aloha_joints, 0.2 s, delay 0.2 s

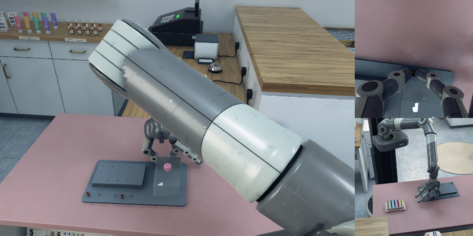R joints -41 70 -47 84 42 63 59, 675 114 30, 0 0 -100, -19 -98 0, 5, tips 0 -16 176, 30 121 160, 0 12 179, -30 124 157. Torso joints 827. Base. Camera -74 253 697, 81 -21 -55, -24 -97 1
[-0.709, 1.213, -0.826, 1.463, 0.733, 1.092, 1.037, 0.03, 0.000, -0.016, 0.176, 0.030, 0.121, 0.160, 0.000, 0.012, 0.179, -0.030, 0.124, 0.157, 0.827, 0.000, 0.000, 0.000]

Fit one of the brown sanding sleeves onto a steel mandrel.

[-0.715, 1.185, -0.835, 1.476, 0.708, 1.107, 1.028, 0.00, 0.000, -0.012, 0.174, 0.030, 0.112, 0.167, 0.000, 0.004, 0.175, -0.030, 0.111, 0.167, 0.827, 0.000, 0.000, 0.000]
